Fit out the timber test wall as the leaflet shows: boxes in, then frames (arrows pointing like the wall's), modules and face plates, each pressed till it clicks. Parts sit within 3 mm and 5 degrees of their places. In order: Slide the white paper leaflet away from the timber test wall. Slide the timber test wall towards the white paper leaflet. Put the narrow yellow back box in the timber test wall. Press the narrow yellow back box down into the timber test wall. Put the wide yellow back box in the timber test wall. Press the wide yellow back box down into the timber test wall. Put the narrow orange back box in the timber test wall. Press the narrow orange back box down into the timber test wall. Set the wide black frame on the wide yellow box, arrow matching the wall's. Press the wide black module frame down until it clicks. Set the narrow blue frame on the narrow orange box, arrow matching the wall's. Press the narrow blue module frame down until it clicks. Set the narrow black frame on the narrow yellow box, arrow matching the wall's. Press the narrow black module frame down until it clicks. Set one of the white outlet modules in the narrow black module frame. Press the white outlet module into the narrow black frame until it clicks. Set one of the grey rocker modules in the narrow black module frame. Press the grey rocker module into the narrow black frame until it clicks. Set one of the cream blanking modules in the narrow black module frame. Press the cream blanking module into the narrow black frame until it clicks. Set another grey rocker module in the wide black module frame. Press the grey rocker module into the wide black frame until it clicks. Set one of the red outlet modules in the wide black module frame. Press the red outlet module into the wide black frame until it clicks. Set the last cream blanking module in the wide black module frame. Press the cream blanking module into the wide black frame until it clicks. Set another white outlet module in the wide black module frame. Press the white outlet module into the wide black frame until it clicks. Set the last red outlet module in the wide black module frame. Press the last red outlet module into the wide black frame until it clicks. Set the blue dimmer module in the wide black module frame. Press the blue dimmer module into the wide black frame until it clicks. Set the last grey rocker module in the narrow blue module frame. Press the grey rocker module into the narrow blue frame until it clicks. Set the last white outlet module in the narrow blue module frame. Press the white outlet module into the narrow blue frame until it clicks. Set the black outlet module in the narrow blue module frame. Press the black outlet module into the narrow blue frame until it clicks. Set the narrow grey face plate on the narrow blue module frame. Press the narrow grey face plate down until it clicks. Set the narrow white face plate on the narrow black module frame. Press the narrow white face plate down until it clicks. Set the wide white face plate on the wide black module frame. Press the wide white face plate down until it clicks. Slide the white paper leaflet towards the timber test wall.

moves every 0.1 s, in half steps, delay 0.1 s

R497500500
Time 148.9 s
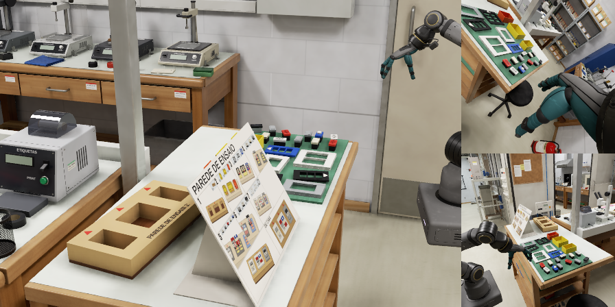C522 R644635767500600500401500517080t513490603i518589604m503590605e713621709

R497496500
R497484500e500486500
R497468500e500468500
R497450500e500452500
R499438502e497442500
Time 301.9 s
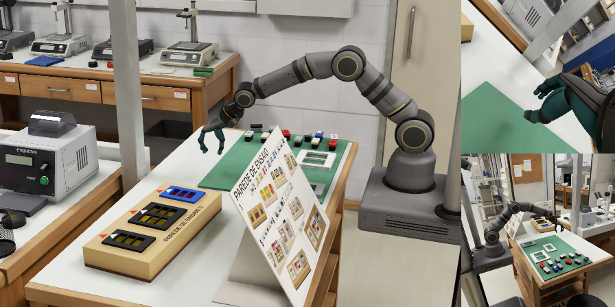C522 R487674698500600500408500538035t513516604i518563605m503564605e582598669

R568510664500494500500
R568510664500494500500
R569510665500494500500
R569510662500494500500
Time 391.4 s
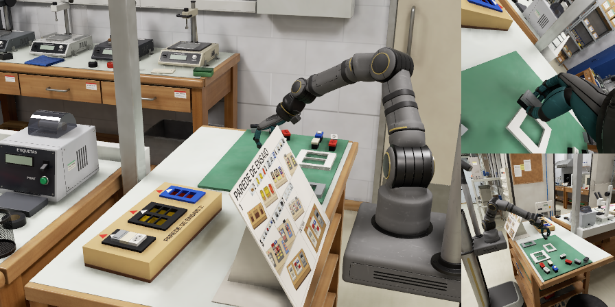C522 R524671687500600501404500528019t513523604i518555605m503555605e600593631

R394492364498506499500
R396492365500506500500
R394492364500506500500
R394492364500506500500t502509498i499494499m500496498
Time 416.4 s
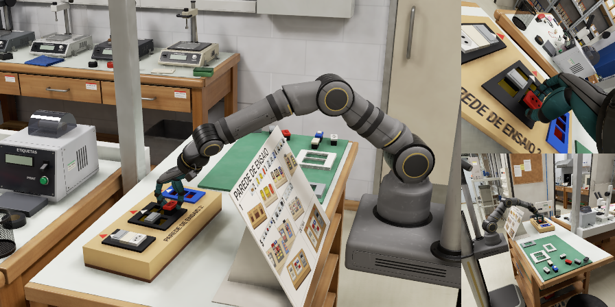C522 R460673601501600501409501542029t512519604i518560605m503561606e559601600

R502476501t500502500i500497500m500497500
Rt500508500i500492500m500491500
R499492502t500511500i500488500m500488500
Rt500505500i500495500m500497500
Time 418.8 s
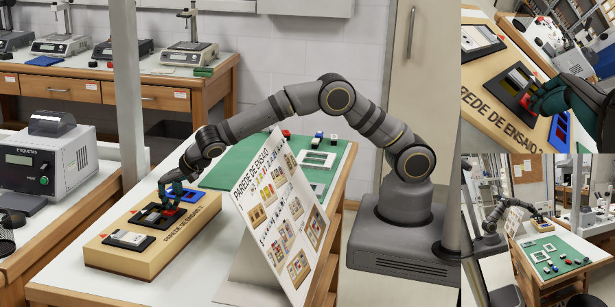C522 R460675601498600500409498541004t513530604i518546605m503547605e558601599

Rt500501500
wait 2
R502508504t500499500i500507500m500503500
R504490508t500498500i501508500
R515476523t500491500i500514500m500509500
R530468545t500485500i500520500m500515500
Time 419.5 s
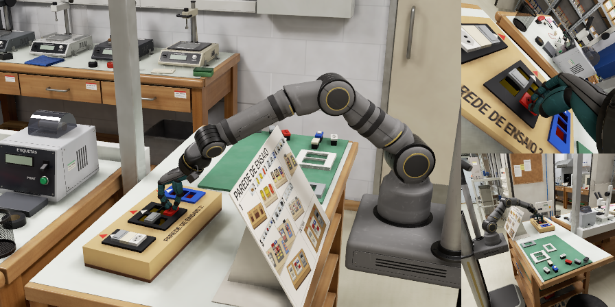C522 R460674602500600501409500541012t512528604i518554605m503551605e559600600

R556474574t500487500i500513500m500513500
R575488600i500504500
R592500622500498500500m500502500
R600504631
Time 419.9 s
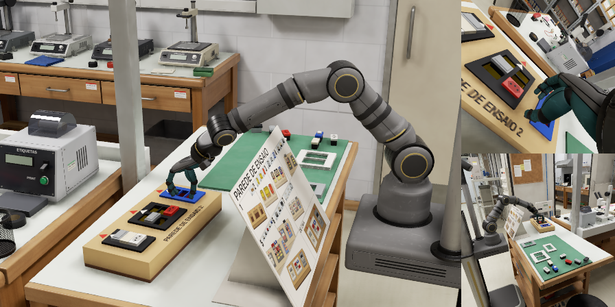C522 R469671613500600501409499541036t512516604i518565605m503564605e565594604

R603506636
R605506637500498497500
R605508637
R605508637500496497500
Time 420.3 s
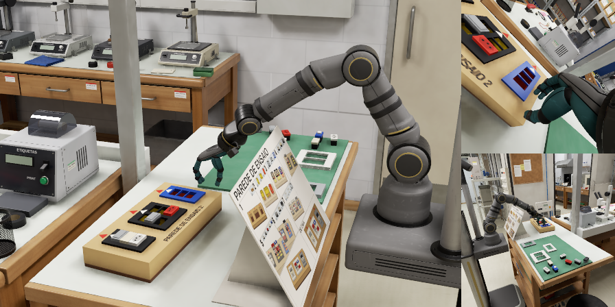C522 R486672634500600501408499540036t512515604i518564605m503564605e576587611

R603508636
R603508636500496500500
R603508639
R605508640500498500500
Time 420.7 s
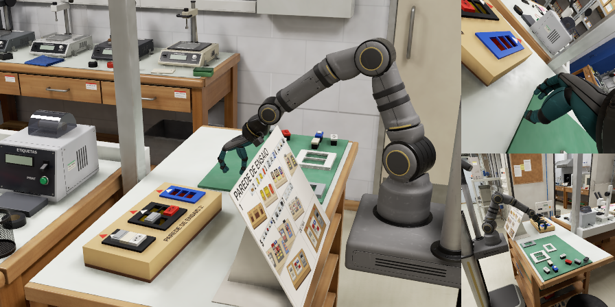C522 R502673655500600500407500538036t512515604i518564605m503564605e587584621

R605508640500498500500e578514579
R606508639501496498500e580522579
R606506639
R605506640500496500500
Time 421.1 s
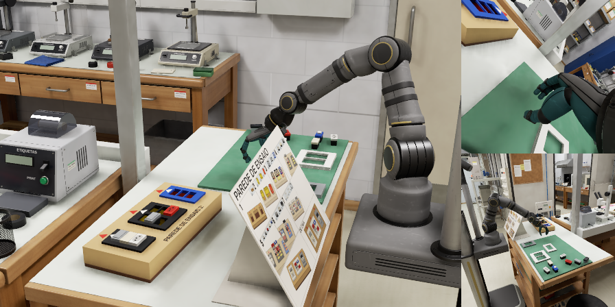C522 R519675677500600500407500536036t512515604i518564605m503564605e599585633

R603508639
R603508639500498500500
R605508637500498500500
R603508636
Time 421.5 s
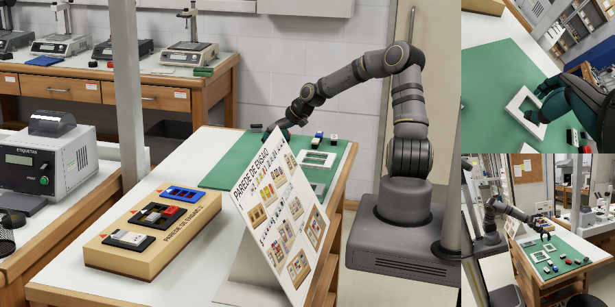C522 R539676702500600500406500534036t512515604i518564605m503564605e614594646

R604508635500498500500
R603508636501498498500
R604508635
R601508632501498498500
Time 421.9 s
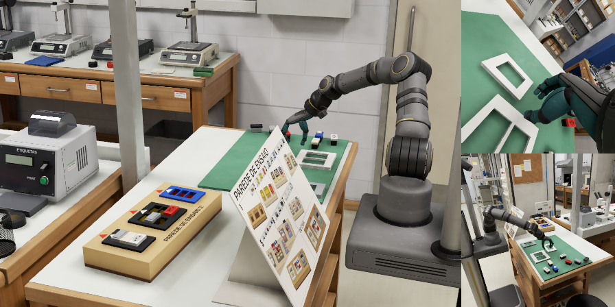C522 R553677721500600500406500533036t512515604i518564605m503564605e619602653

R590508617
R574508599
R554508573
R538506549
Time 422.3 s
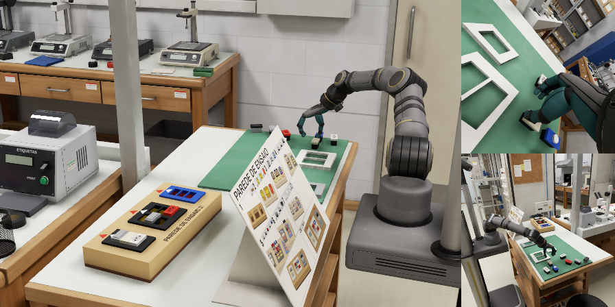C522 R568678740500600500405500532036t512515604i518564605m503564605e620615661

R523506529
R512504517
R505502509
hold
